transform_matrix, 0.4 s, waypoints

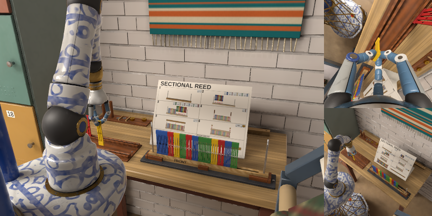R 348 287 155, -1 1 -100, 94 34 0, 4, tips 0 -12 146, 6 6 144, -7 6 144. Base. Camera -251 -632 664, 67 63 -39, 67 -74 -3
matrix: -0.340 0.941 -0.010 0.348 0.940 0.340 0.015 0.287 0.017 -0.005 -1.000 0.155; gripper: 0.004; thumb: 0.000 -0.012 0.146; index: 0.006 0.006 0.144; middle: -0.007 0.006 0.144
base: 0.000 0.000 0.000

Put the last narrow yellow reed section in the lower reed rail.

matrix: -0.340 0.940 -0.014 0.369 0.940 0.340 0.017 0.191 0.021 -0.008 -1.000 0.178; gripper: 0.003; thumb: 0.000 0.006 0.136; index: -0.010 -0.006 0.131; middle: 0.010 -0.006 0.131
